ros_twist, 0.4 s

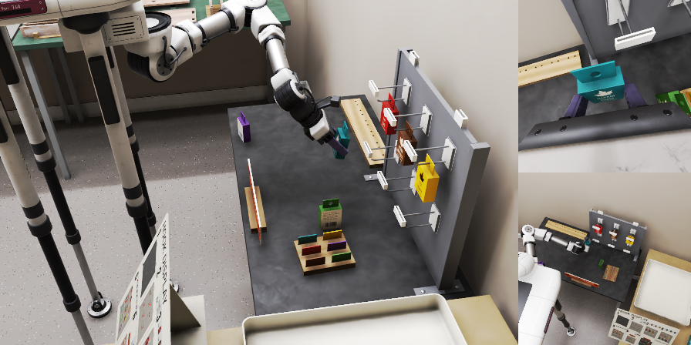R 712 -207 880, 63 -15 -76, -20 -98 3, 56. Base. Camera 211 -1351 1769, 17 76 -62, 97 -26 -5

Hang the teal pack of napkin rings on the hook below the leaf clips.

twist: {linear: {x: 0.044, y: -0.132, z: -0.057}, angular: {x: -0.01, y: -0.40, z: 0.11}}
gripper: {position: 0.052}
cmd_vel: {linear: {x: 0.000, y: 0.000}, angular: {z: 0.000}}
